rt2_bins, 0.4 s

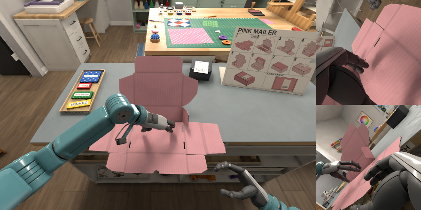R 285 -209 823, 3 100 9, 100 -3 0, 54, tips 15 13 124, 21 81 125, 4 81 125. L 467 3 835, 31 -1 -95, -2 100 -1, 96, tips 16 10 124, 21 -104 125, 4 -104 125. Base. Head 0 48. Camera 158 0 1331, 67 0 -74, 0 -100 0

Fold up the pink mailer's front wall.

0 125 159 94 130 128 129 112 128 128 128 128 128 128 128 128 128 127 120 126 129 182 122 0 128 128 128 128 128 128 128 128 128 128 128 128 128 128
